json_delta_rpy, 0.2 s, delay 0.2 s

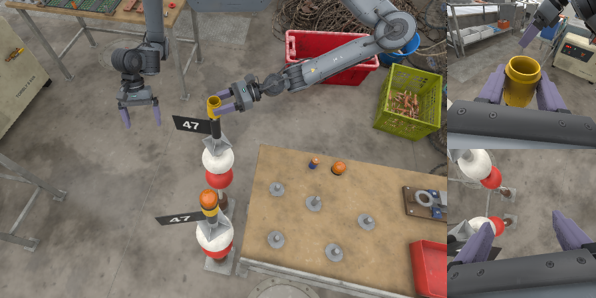R 410 -299 1110, 43 5 -90, 10 -100 0, 94. L 363 -53 1142, 23 -95 -20, -97 -24 0, 49. Base. Camera 932 -14 1808, -51 -1 -86, 0 100 -1

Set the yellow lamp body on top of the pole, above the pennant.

{"left": {"position": {"x": -0.4, "y": 0.5, "z": -3.4}, "rotation": {"roll": -0.4, "pitch": -0.3, "yaw": -0.5}, "grip": 0.42}}
